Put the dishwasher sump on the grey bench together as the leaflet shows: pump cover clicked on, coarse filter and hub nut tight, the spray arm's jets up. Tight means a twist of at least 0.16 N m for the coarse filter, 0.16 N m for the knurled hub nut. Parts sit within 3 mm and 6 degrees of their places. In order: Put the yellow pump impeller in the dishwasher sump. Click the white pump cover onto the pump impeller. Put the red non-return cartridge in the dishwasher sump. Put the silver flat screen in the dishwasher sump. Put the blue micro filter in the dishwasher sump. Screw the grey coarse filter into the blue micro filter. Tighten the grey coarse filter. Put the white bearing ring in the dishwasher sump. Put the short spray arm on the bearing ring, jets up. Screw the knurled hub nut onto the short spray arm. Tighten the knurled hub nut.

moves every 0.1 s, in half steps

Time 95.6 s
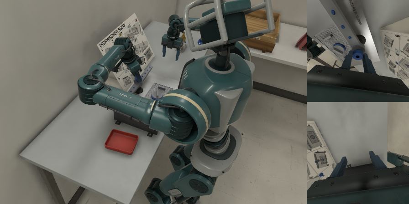C545 R536702547500600500592500460068e611650546 L492694484530594515453501588031e455642402

L497500501502620501500
L497500501502618501500
L497500501502618501500
L497500501502618501500
L497502501502618501500
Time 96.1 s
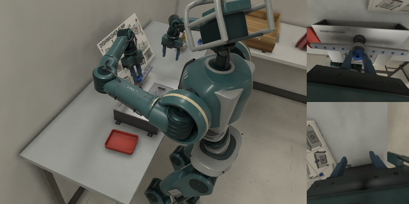C545 R536702547500600500592500460068e611650546 L492694484526594477564501577031e464644420

L499502502502618501500e543468552
L499502502502620501500e540458544
L499502502502614501500
L499502502500598500500
L499502502500572500500
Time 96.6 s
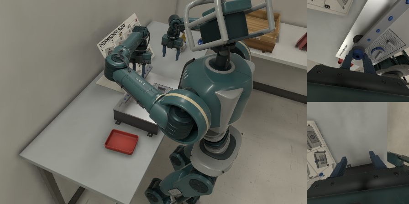C545 R536702547500600500592500460068e611650546 L492694484499594465600501498031e473638430

L499502502501538498500
hold
L499502502502502501500
hold
hold
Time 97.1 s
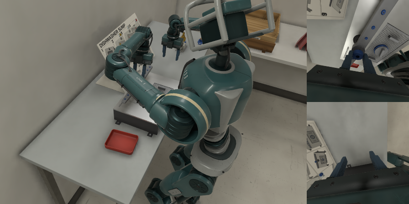C545 R536702547500600500592500460068e611650546 L492694484493594465598500480031e474638431

L499502502501498498510
hold
hold
L501502498502500501500
L501500498502492501500
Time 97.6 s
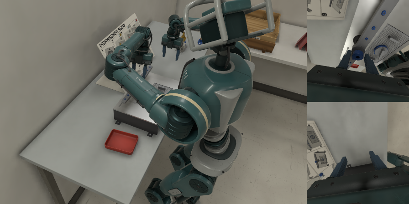C545 R536702547500600500592500460068e611650546 L492694484493594466598500481041e474638430

L500500500504468500500
L499500502507438499500
L500500500508412501500e476502474
L500500500508396501500
L500500500507390503500
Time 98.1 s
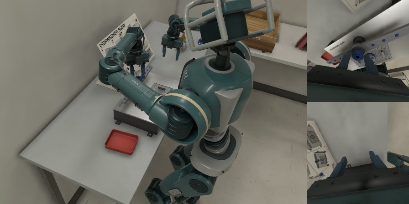C545 R536702547500600500592500460068e611650546 L492694484513596475588501548041e469639425

L498500499507388503500
L498498499505390504500e468486449
L500498500504390506500
L500498500501388507500
L501500498501388507500
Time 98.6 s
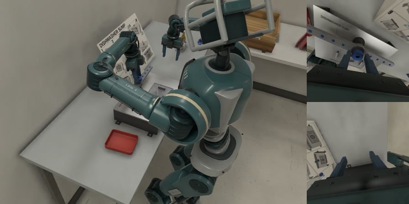C545 R536702547500600500592500460068e611650546 L491694484521598498507501600041e461636413

L499500497499390508500
L501500498499390508500
L501500498497388507500
L501500498496388505500e508458492
L501500498494388504500
